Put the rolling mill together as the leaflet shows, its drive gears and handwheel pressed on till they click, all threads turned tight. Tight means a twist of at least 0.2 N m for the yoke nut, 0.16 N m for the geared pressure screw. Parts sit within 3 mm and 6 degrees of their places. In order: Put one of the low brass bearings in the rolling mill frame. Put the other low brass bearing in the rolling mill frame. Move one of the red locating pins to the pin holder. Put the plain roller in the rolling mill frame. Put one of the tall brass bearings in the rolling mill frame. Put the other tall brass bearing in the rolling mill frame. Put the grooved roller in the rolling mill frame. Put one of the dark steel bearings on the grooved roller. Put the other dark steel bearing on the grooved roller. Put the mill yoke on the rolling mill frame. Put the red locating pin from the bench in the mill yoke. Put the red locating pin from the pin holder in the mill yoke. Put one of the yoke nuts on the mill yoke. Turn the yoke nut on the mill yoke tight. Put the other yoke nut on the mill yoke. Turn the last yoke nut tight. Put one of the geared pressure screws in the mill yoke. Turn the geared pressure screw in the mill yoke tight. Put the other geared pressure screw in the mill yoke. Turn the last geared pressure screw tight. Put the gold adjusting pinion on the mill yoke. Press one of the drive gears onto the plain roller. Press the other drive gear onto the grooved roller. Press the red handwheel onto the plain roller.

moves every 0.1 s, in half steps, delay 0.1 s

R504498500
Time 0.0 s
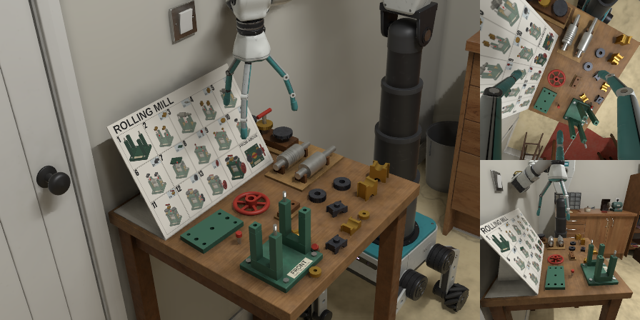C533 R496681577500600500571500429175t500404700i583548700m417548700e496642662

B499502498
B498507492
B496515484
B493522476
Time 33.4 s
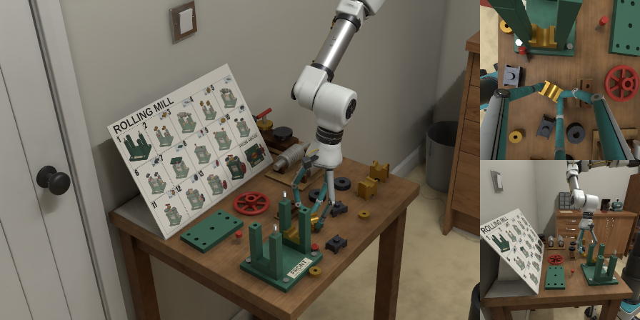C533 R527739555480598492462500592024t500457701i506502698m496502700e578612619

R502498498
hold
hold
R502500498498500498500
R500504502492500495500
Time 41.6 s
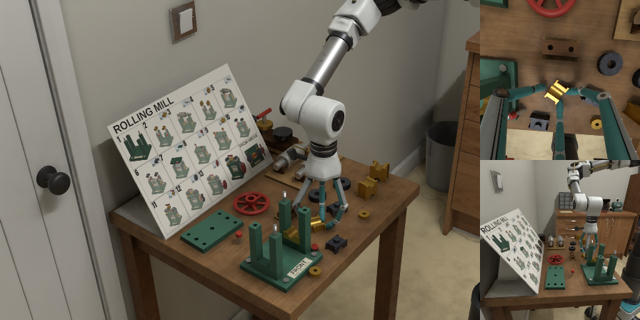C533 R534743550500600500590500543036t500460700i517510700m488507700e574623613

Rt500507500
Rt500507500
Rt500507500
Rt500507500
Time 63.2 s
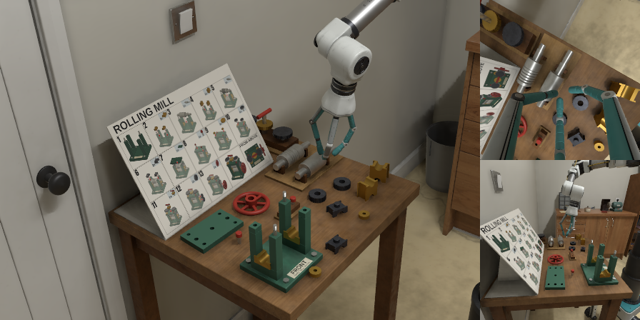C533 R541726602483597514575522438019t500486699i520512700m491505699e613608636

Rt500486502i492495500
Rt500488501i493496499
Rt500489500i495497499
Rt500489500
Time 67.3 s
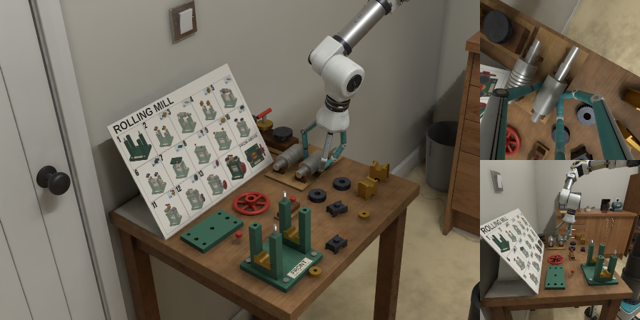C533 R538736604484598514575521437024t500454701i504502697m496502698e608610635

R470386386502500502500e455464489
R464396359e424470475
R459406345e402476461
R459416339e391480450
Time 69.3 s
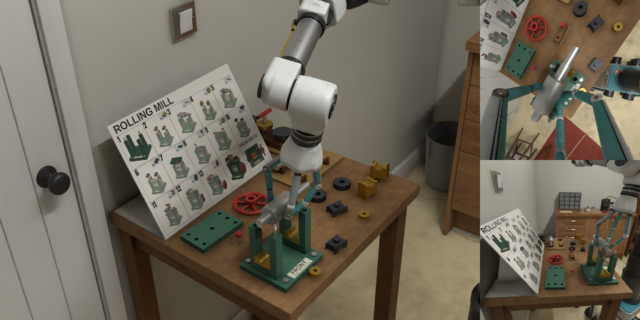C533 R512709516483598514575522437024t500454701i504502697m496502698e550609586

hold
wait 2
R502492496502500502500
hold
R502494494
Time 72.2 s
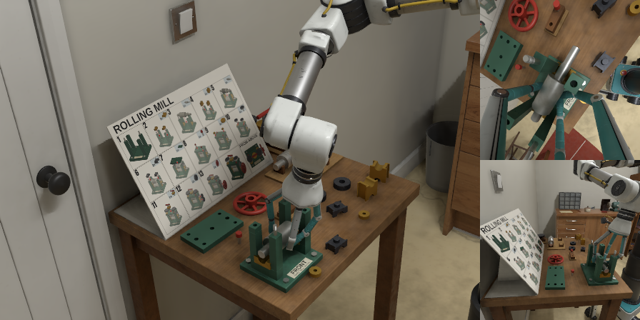C533 R513729516484597515575522438024t500454701i504502697m496502698e550621581

R502506498
R502508496e500504496
R502508496e500504496
R502504496e500500498
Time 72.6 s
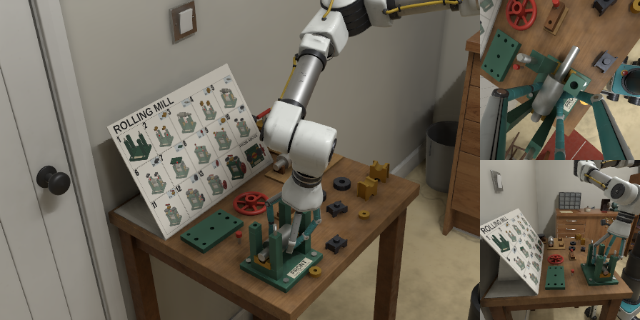C533 R512731516483597515575522438024t500454701i504502697m496502698e550622581

Re500502498
hold
hold
hold
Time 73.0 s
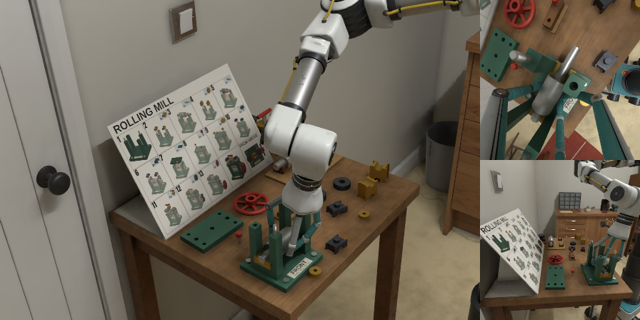C533 R512732516483597515575523438024t500454701i504502697m496502698e550623580

R502492498500500502500
Rt500486499i499499500m502499500
Rt500474499m503499501
Rt500473498m505498500
R500504500t500486498m503498499
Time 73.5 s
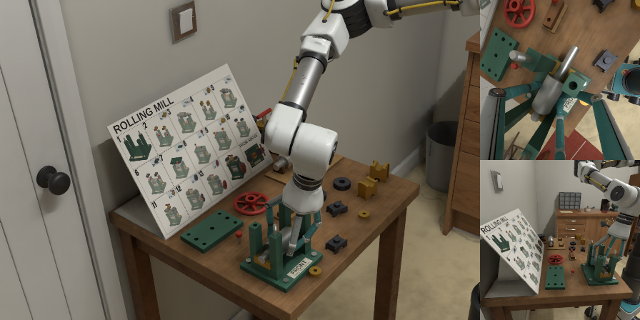C533 R513732516483597515575523438039t500434700i506503699m495503699e550622581

Rt500505500i498499499m502498498
Rt500512501
Rt500511501
Rt500507500
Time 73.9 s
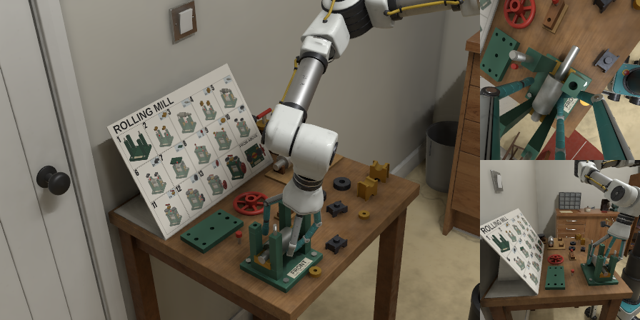C533 R512732516483597515575523438038t500437700i506504699m495504699e550623581

Rm502498499
hold
hold
R504476494
R509452491e496470506
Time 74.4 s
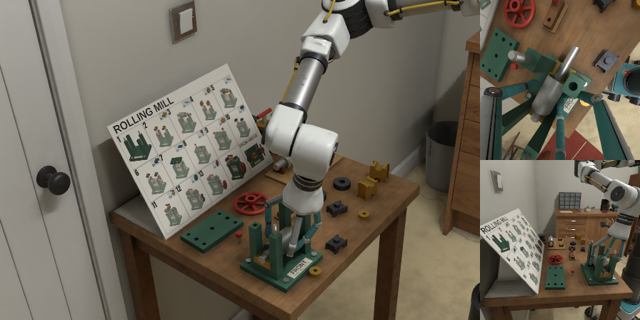C533 R512733516483597515575523438035t500441700i506504699m495504699e550623581

R509412491500502498500e495446516
R510380497498502498500e498428526
R519362511496502496500
R532362530496504496500
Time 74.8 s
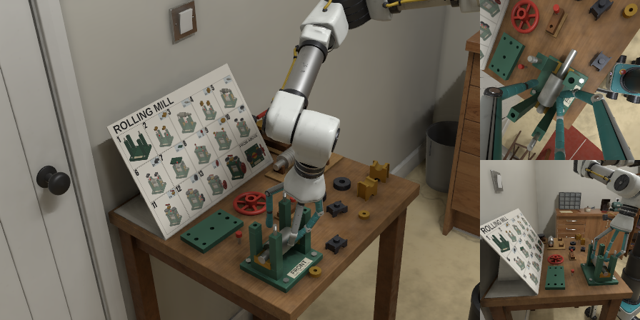C533 R514719515483597515574522437035t500441700i506503698m495502698e550613584

R558400562494506494500
R580444590493506491500
R595490609491508489500
R600518617491508489500e600500625
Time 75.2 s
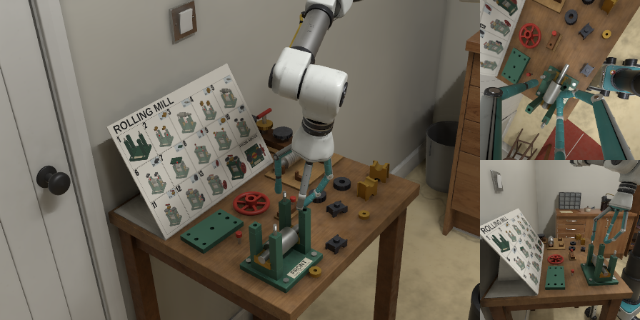C533 R522705525486598512573518434034t500441700i506503698m495502698e559606600

R604536617491510489500
R604542617491510489500
R604544617491510489500
R606544618491510489500
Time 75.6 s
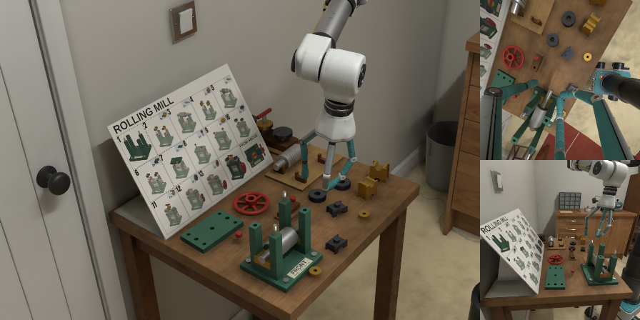C533 R538710544492599507570510430034t500441700i506503698m495502698e577608619

R606544618493508489500e650506592
R604544615493508489500e653500581
R599540609495506492500
R591538600494506494500
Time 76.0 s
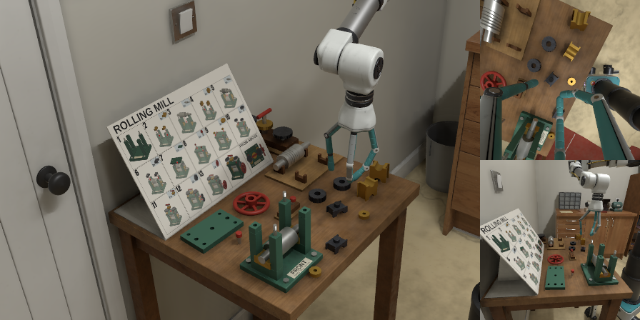C533 R555718562497600502568503426034t500441700i506503698m495502698e600609632

R577530581
R558522560498502496500
R536512537
hold
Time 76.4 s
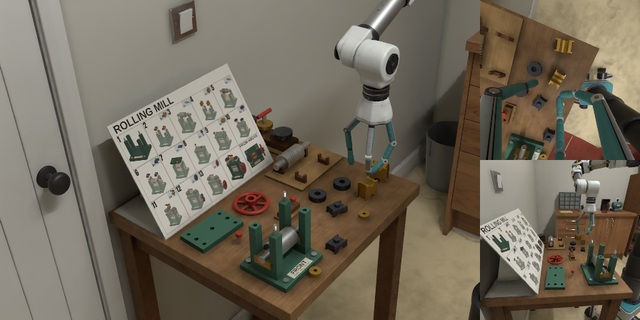C533 R567722575500600500566500425034t500441700i506503698m495502698e616609637

hold
hold
hold
hold
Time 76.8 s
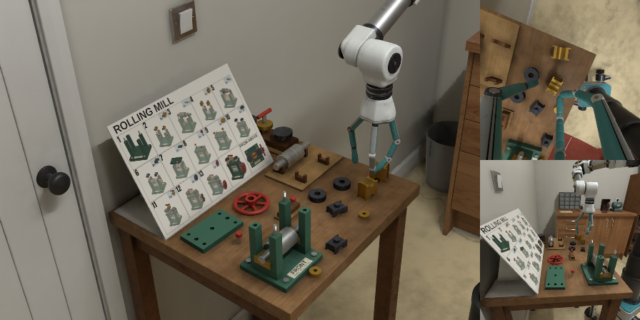C533 R568723577501600500566500425034t500441700i506503698m495502698e617609637

hold
hold
R500500498
hold
R500500496
hold
R500498496
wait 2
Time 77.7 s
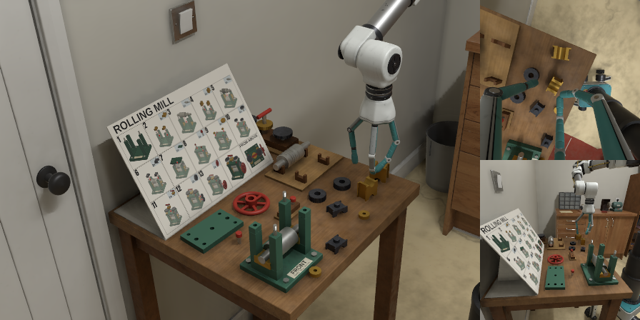C533 R568723577501600500566500425034t500441700i506503698m495502698e617609637

Rt500518500i508505501m492505501
hold
hold
hold
Rm499501500
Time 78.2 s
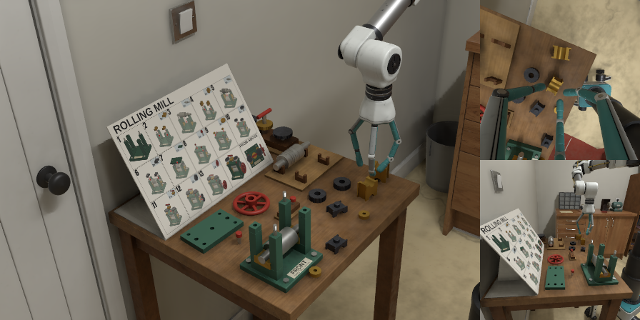C533 R568723577501600500566500425035t500459700i514508699m487508699e617609637

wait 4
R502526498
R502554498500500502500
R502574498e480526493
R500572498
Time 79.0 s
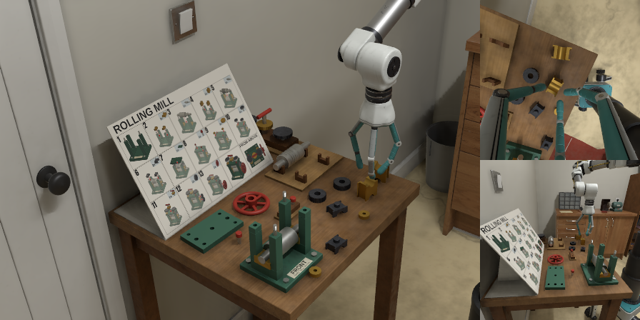C533 R568728577500600500566500425036t500459700i514508699m487508699e615612636

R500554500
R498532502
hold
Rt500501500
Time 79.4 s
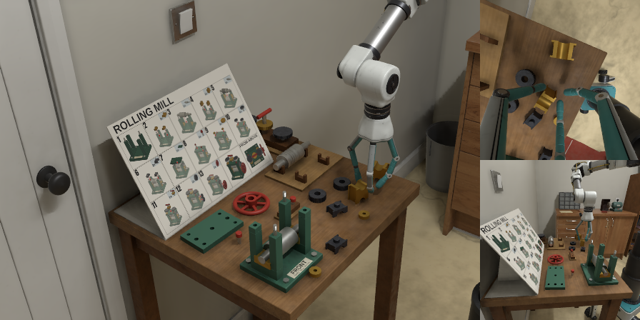C533 R567737577500600500566500425036t500459700i514508699m487508699e612614635

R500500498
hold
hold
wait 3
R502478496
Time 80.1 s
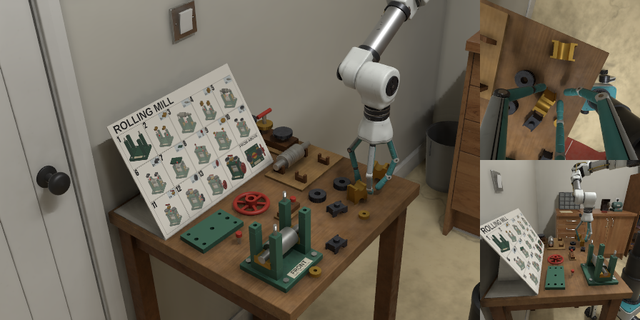C533 R567737577500600500566500425035t500460700i514508699m487508699e612614635

R500458494500502500500
R487438487500508500500
R471430478500512500500
R462436473500514500500
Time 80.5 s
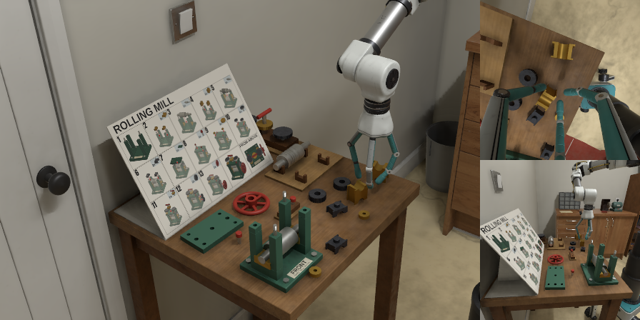C533 R566731577500600500564500424035t500460700i514508699m487508699e614613636

R462448475500512498500
R475468482
hold
hold
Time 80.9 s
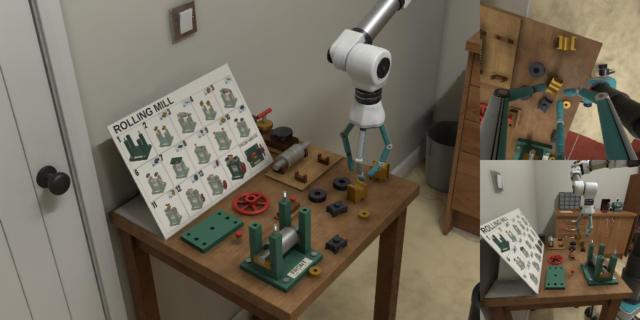C533 R561724573500600500560499420035t500460700i514508699m487508699e610610635

hold
hold
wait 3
R500526498500500502500e496506498
R500554498
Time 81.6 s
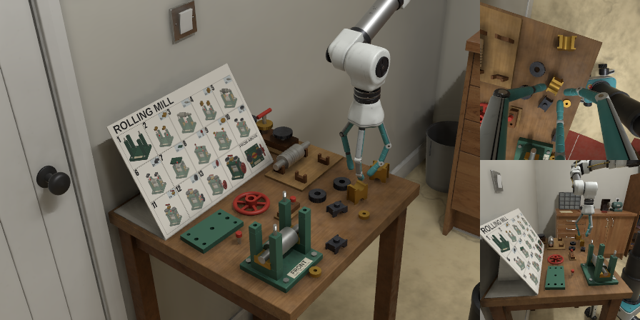C533 R560724573500600500560500420035t500460700i514508699m487508699e609611635

R500572498
R502570498
R500552500
R500532500
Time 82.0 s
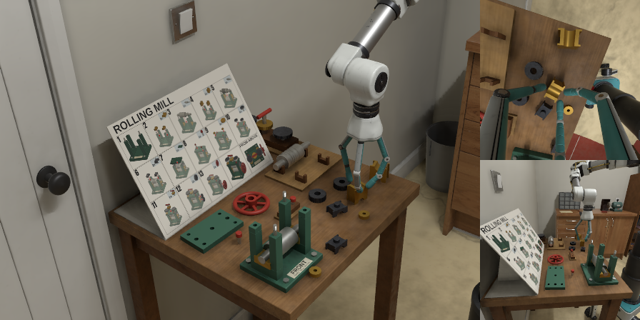C533 R560735573500600499560500420035t500460700i514508699m487508699e606615633

R498514502
hold
R500500498
hold
hold
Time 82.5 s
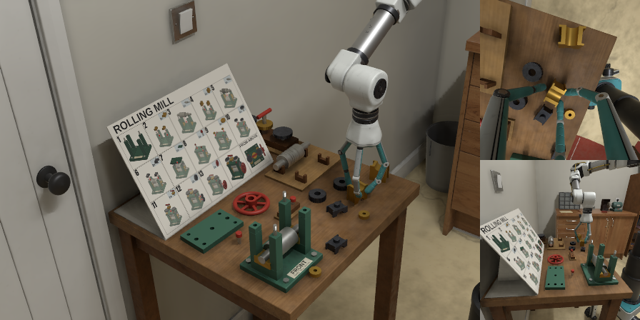C533 R560737574500600499560500420035t500460700i514508699m487508699e606616633

Rt500510501
Rt500509501
Rt500509501
Rt500510500
Rt500510500
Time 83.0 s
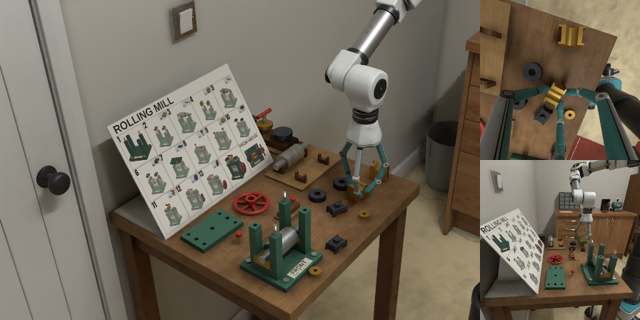C533 R560737574500600499560500420030t500468701i514508699m487508699e606616633

Rt500511500i499499500m500499500
Rt500512499i499496500m500496500
Ri498494500m500494500
Ri498492499m500491499
Ri497489498m501489498
Ri498488497m501487497
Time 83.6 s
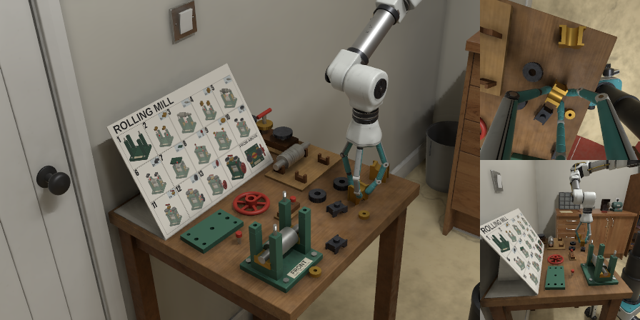C533 R560737574500600500560500420028t500472703i513509700m486509700e606616633

hold
hold
R500476498
R500446498502498500500
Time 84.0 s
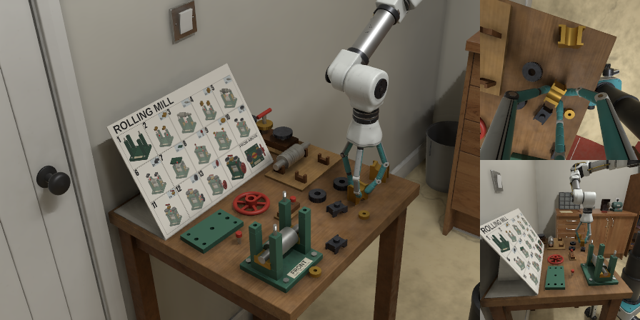C533 R560736574500600500560500420028t500470703i513507700m486507699e606616633

R495402492500490500500e523452514
R487368483500478500500e519438513
R467354460500458500500
R444360434502440500500
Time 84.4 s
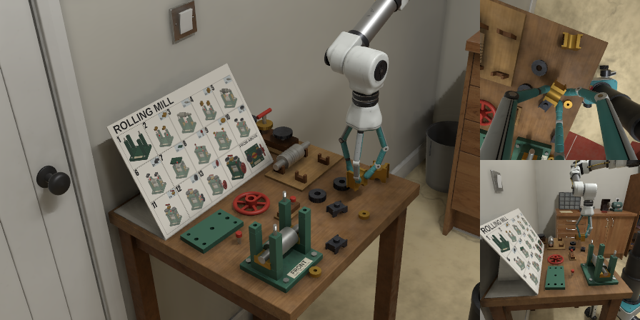C533 R558720572499600499567500426028t500470704i513507699m486506699e607608635

R420384408502422500500
R401410389502410500500e373462445
R392432378502400500500e359468426
R388442372500392500500e358470414
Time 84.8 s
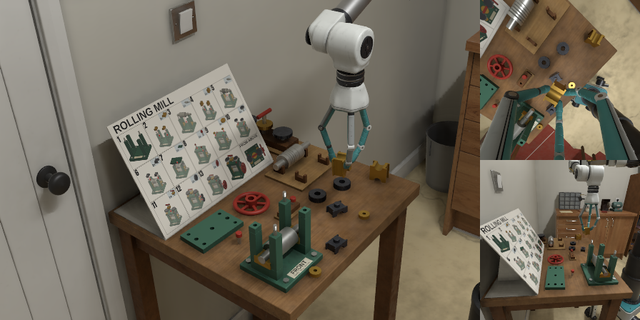C533 R544704557500600500593500463028t500470704i513507699m486506699e589602627

R387446370500388500500
R387446370500386500500
R387446370500388502500
R387446370500392502500
